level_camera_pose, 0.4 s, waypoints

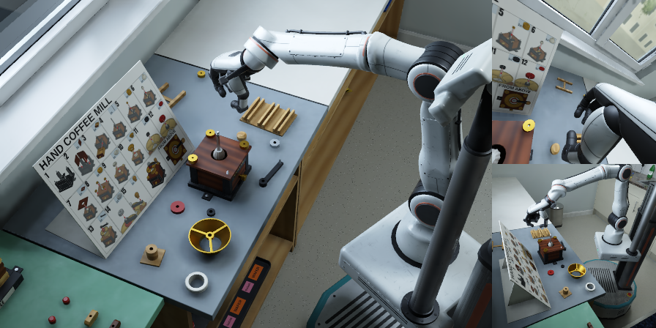R -52 1250 1351, 1 100 -1, -58 1 82, 19, tips 24 38 154, 24 95 156, 9 61 105, -14 57 94, -30 55 85. Base. Camera 1389, 0 74 67, 100 1 0
R487812588501600499442501582019t500500500i500500500m500500500r500500500l500500500 B500500500

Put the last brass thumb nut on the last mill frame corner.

R476820621500600500443500582019r500500499
